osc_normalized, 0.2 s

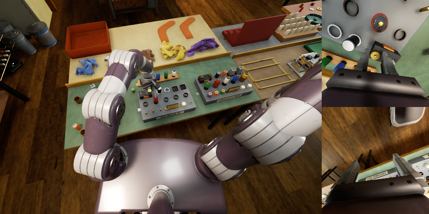R 263 -455 238, 1 -1 -100, 0 100 -1, 94. L 532 76 109, 0 0 -100, -50 87 0, 35. Base. Head 0 62. Camera 7 -2 862, 47 0 -88, 0 -100 0

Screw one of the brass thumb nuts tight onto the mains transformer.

[0.000, 0.000, 0.000, 0.000, 0.000, 0.000, -1.00, 0.000, 0.000, 0.000, 0.002, 0.002, 0.670, 0.26, 0.000, 0.000, 0.000, 0.000, 0.000]
